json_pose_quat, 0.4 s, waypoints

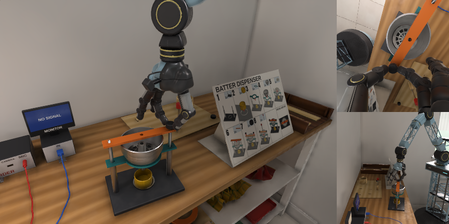R 639 -64 222, 0 -1 -100, 95 -30 0, 21, tips 0 -23 175, 30 95 177, 0 21 177, -30 95 176. Camera 465 406 520, 32 -82 -47, -93 -37 2
{"arm": {"position": [0.639, -0.064, 0.222], "rotation": [0.001, 0.807, 0.590, -0.004], "gripper": 0.021, "thumb": [0.000, -0.023, 0.175], "index": [0.030, 0.095, 0.177], "middle": [0.000, 0.021, 0.177], "ring": [-0.030, 0.095, 0.176]}}

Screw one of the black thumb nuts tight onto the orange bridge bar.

{"arm": {"position": [0.637, -0.064, 0.220], "rotation": [-0.001, 0.972, 0.235, -0.010], "gripper": 0.007, "thumb": [0.000, -0.010, 0.171], "index": [0.030, 0.094, 0.177], "middle": [0.000, 0.001, 0.170]}}
